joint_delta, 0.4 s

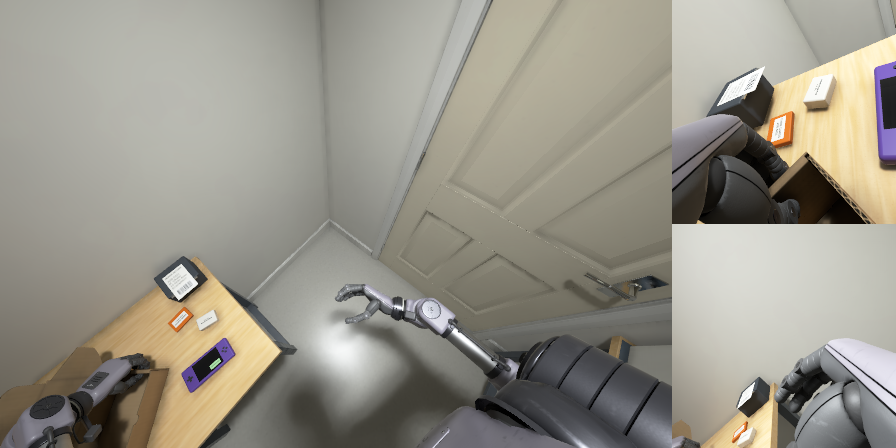R joints -38 19 125 98 -32 -2, 299 -123 191, 17 97 -17, 98 -17 0, 50, tips 15 14 124, 23 79 126, 5 80 125, -14 80 122, -35 80 109. L joints 18 34 64 65 -67 -65, 503 479 66, 0 0 -100, -74 67 0, 5, tips 16 -42 122, 22 -63 124, 5 -61 124, -12 -58 121, -31 -61 109. Torso joints 579. Base. Head -34 60. Camera 216 -37 876, 42 -28 -86, -55 -83 0

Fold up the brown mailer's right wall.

R500500500500500500499t500501500i500500500m500500500r500500500l500500500 L450531552573408364495t501488495i499507498m500503499r500501499l500500500 B500500500
